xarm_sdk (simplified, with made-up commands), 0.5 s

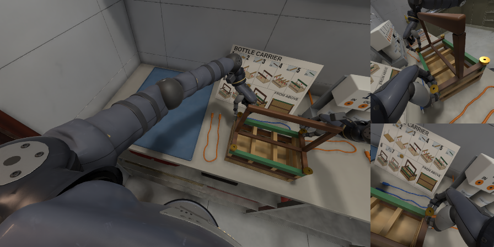R 611 -297 135, 0 27 -96, 100 4 1, 19, tips 14 30 124, 24 64 125, 6 63 125, -10 40 58, -21 40 52. L 594 -30 136, -28 0 -96, 1 100 -1, 19, tips 16 -29 124, 24 -62 126, 6 -62 125, -10 -41 57, -21 -40 52. Base. Head 25 55. Camera 116 29 643, 52 24 -82, 42 -91 0
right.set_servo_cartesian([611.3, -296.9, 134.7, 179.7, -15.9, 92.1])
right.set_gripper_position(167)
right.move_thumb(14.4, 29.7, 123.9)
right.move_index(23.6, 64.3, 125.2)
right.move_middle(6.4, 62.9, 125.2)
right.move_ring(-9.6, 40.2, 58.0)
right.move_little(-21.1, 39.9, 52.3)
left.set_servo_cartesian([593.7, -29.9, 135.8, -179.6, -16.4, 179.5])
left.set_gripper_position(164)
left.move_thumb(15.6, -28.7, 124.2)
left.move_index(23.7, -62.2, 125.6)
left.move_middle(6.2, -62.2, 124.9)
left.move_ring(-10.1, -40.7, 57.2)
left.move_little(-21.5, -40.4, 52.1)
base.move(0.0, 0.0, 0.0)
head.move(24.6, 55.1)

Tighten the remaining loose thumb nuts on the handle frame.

right.set_servo_cartesian([612.6, -296.6, 134.5, 179.6, -15.8, 91.2])
right.set_gripper_position(38)
right.move_thumb(15.6, 34.5, 122.9)
right.move_index(23.6, 61.3, 124.2)
right.move_middle(6.3, 59.4, 124.0)
right.move_ring(-10.5, 41.6, 56.5)
right.move_little(-20.9, 40.5, 51.4)
left.set_servo_cartesian([593.6, -29.2, 135.6, -180.0, -16.1, 178.8])
left.set_gripper_position(36)
left.move_thumb(15.3, -32.7, 123.1)
left.move_index(23.7, -59.5, 124.6)
left.move_middle(6.2, -61.1, 123.8)
left.move_ring(-10.1, -42.7, 56.2)
left.move_little(-21.4, -41.2, 51.5)
head.move(24.7, 54.9)
